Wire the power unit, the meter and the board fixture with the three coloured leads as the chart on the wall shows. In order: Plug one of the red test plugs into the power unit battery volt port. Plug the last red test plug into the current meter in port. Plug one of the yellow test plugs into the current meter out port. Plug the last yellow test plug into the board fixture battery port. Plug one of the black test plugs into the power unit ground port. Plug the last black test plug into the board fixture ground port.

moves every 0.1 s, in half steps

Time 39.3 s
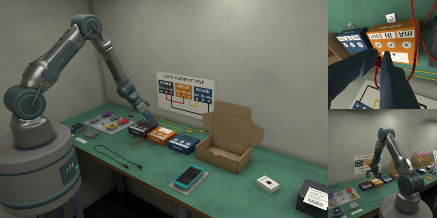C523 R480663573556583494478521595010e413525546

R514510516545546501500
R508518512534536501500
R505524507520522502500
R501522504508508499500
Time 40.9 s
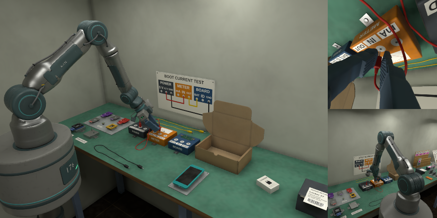C523 R482672576555583501504496600010e417531548

R497508499
R497508499
R497508499
R497508499
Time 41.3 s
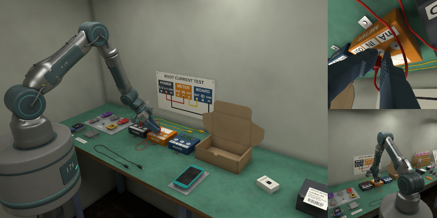C523 R482674576555583501504496600010e418533549

R497508497
R497506497
hold
hold
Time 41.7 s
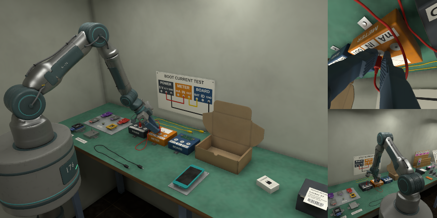C523 R482675576556583501504496600010e418534549

R496506495501500515500
R494508496501500527500
R492504494501500532500
R490502495501500527500
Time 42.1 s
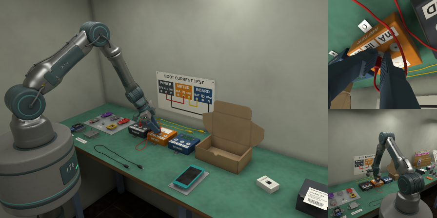C523 R482675576542591501505497600010e420533546

R490500495502500523500
R490500495502498523500
R492502494502498525500
R490504495502500529500
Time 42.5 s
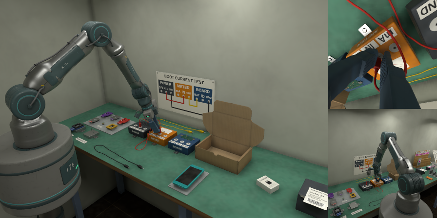C523 R481675576527596502504496600010e423532543

R490508497502500529500
R491514499501498521500
R493520498
R493524498
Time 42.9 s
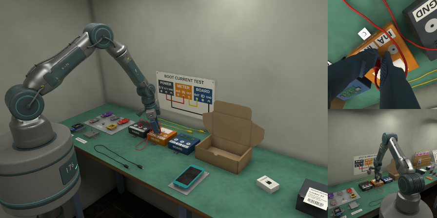C523 R480676576517599503504497600010e425534541

R495524498
R492522496
hold
R494506496
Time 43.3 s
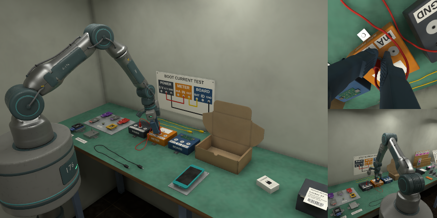C523 R480677576517599503504497600010e426535542

R495500498
R495496498
R497492497
hold
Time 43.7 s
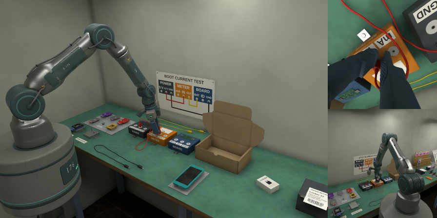C523 R480677576515599503504497600010e426535542

hold
R497496497
hold
hold
hold
R497496499
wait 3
R497496499500500500511
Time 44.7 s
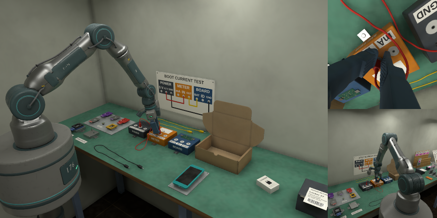C523 R480677576515599503504497600010e426535541

hold
hold
hold
R497494497
R495476498
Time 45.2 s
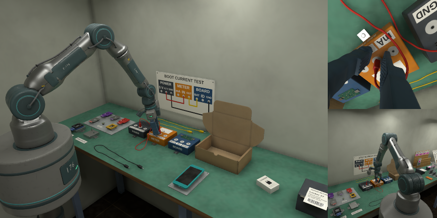C523 R480677577515599503504497600021e426534541

R496454499500498500500
R496422499497490499500
R500404500491476499500
R509410501482458498500
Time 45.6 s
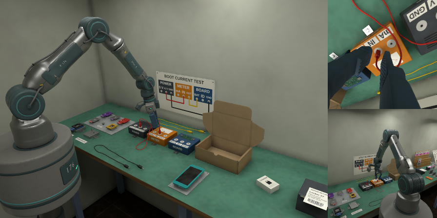C523 R479663577516599501496499600021e421526538

R518430504474444499504
R529454505468436499500
R538468506465436497500
R547482507465436496500
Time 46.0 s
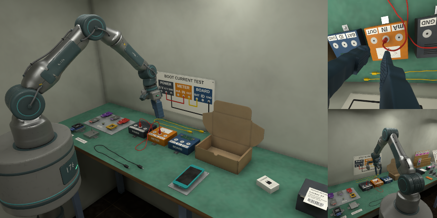C523 R485653578519598488456519588025e418525540

R554488509465438496500
R558498509464438494500
R563504512466438493500
R566510513466436493500
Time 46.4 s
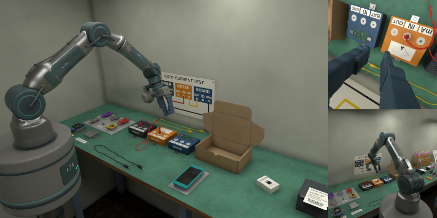C523 R498652580530592475424539553025e421534546

R566514513466436495500
R565520515466436495500
R563522516465438497500
R557524518464438500500
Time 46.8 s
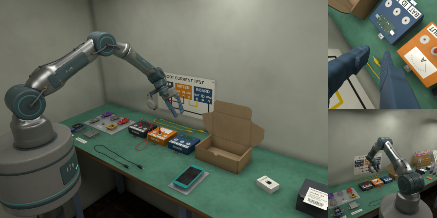C523 R512657583544585470412547504025e425546551

R553526519463438502500
R546528518463438504500
R540530518462440507500
R533532516458442508500
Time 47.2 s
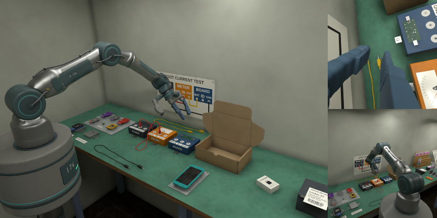C523 R522663587553579469419537455025e428558554

R525534517455444510500
R515538514453448510500
R510540511453452510500
R506542506456460507500
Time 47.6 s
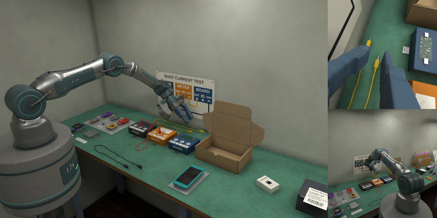C523 R527671591559573465441510420025e429572558

R503540503465468504500
R500534500480482503500
R499522498494494500500
R499510496
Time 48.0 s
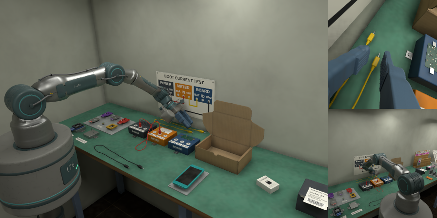C523 R528679591562568462453494412025e429583560

hold
hold
hold
R499502496
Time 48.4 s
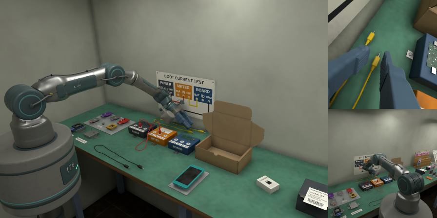C523 R528679591563568462453494412025e429583560

R500506494
R501514491500498500500
R501516491
R501520491500496500500
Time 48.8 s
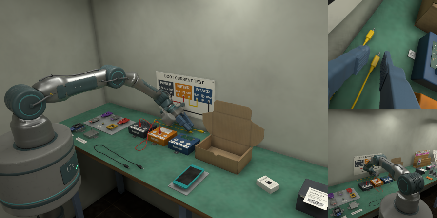C523 R528682590563568463454494412025e430585559

R501518496
R499514496
R499508496
hold
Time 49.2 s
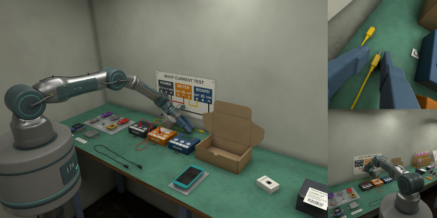C523 R529686590563568463455494411025e430588559

hold
R499498496500500500475
hold
hold
hold
